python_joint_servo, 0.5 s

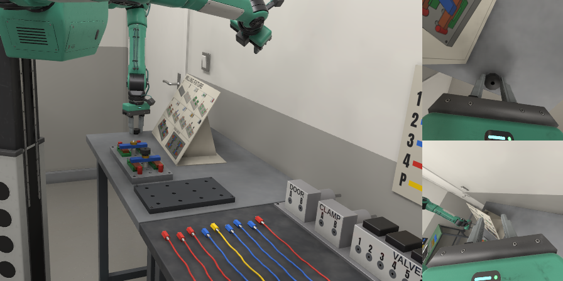R joints 94 32 -99 90 -35 39 -28, 630 42 449, -3 88 -48, 83 -25 -51, 40. L joints 33 90 -113 118 21 -29 30, 133 498 16, -1 0 -100, -65 -76 1, 34. Torso joints 916. Base. Camera 727 -1286 549, -14 95 -29, 98 16 6
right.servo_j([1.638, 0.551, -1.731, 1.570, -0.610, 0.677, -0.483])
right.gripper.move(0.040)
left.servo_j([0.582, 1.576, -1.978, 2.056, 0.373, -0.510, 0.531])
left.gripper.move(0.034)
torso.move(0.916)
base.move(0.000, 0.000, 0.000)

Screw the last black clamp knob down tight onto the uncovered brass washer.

right.servo_j([1.638, 0.552, -1.730, 1.570, -0.610, 0.678, -0.483])
left.servo_j([0.608, 1.646, -1.934, 2.185, 0.480, -0.593, 0.624])
left.gripper.move(0.024)
